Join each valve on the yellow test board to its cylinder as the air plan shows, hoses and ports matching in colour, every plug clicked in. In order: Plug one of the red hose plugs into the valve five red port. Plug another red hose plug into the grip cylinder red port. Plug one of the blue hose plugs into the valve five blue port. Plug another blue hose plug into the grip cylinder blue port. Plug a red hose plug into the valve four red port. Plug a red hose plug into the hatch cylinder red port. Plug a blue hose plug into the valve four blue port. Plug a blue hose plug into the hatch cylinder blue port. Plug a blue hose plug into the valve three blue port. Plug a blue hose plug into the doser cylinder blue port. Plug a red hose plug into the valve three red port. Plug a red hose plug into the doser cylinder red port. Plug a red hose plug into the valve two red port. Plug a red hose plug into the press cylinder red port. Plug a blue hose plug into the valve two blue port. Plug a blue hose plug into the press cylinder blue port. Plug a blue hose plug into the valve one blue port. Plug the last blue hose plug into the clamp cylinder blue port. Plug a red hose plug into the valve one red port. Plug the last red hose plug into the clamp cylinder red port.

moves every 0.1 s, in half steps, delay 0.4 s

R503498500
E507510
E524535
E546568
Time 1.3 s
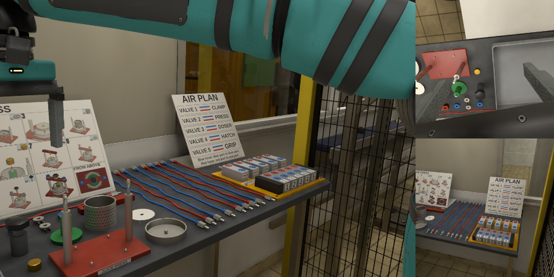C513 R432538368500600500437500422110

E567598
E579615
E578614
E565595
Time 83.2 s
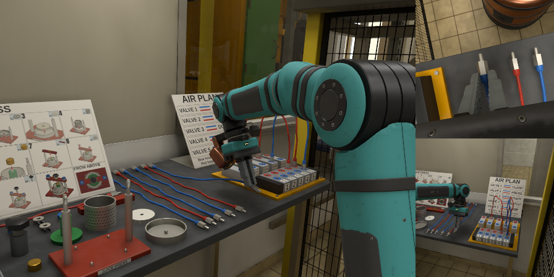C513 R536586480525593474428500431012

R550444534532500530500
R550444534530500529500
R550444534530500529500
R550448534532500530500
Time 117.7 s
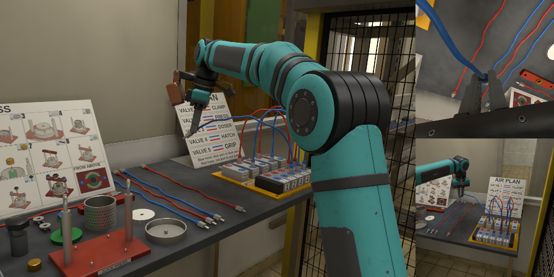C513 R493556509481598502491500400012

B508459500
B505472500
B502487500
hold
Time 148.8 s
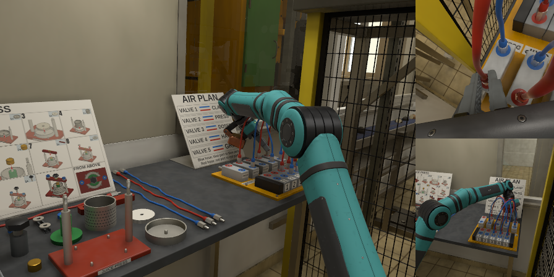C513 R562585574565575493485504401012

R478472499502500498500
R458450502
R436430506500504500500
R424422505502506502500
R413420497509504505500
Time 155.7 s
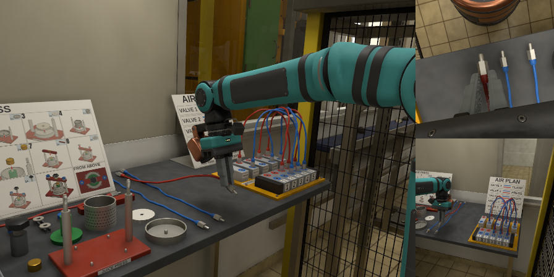C513 R519579463514598485428500430012

R562452551532500528500
R559468557532500528500
R556484563532500528500
R553500571532500531500
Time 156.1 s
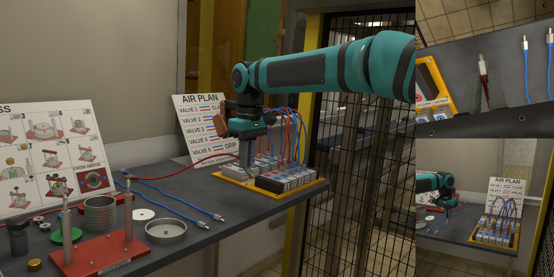C513 R531569472496600504428500430012

R551510574532500531500
R549516576531500528500
R550518577531500528500
R550518577531500528500
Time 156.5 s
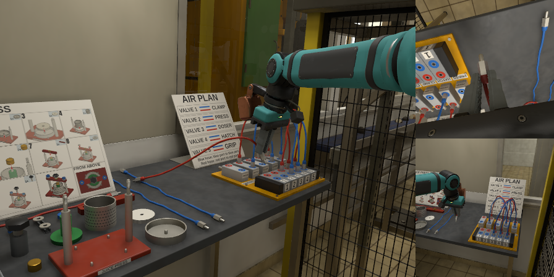C513 R542563483478595523428500430012

R549520579531502531500
R547522577530502529500
R545528580529502528500
R533538575524502521500
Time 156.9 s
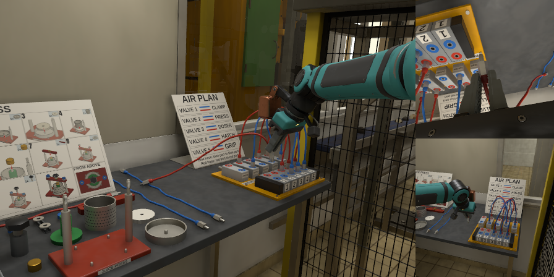C513 R551566498461583540429500430012

R518546565517502514500
R501546548510500507500
R494538533
R495522517501500501500
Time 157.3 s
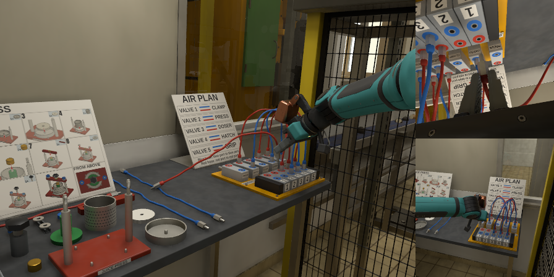C513 R559571513447565554428500430012

hold
hold
hold
hold
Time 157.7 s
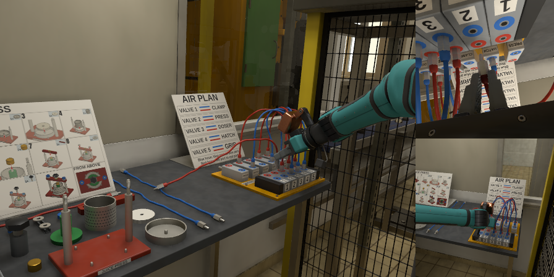C513 R560579522445560558428501431011

hold
hold
R500496497
R499496496
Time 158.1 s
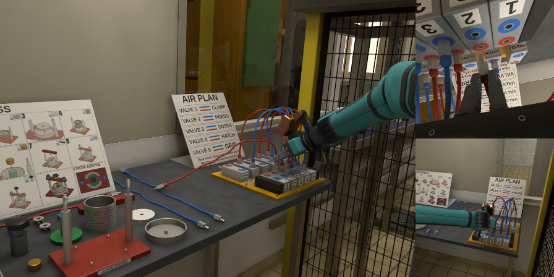C513 R560580522445560558428501431011

hold
hold
R500496497
hold
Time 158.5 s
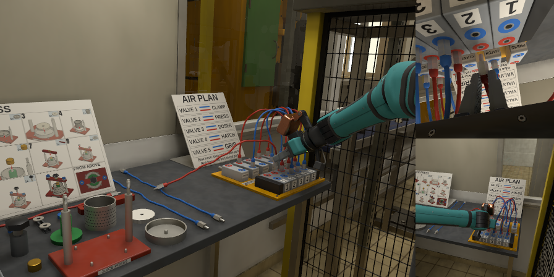C513 R560580522445560558428501431011

hold
R500504497
R500510497499500499500
R500510497
R500506497
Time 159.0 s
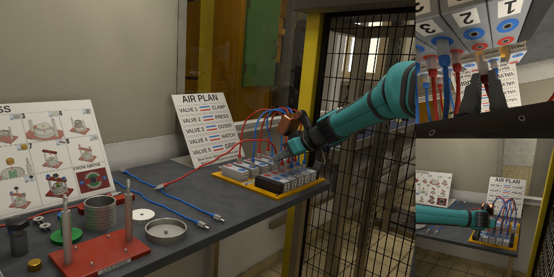C513 R559580522445560558428501431011

R500508497
R500512497
R500510497
hold
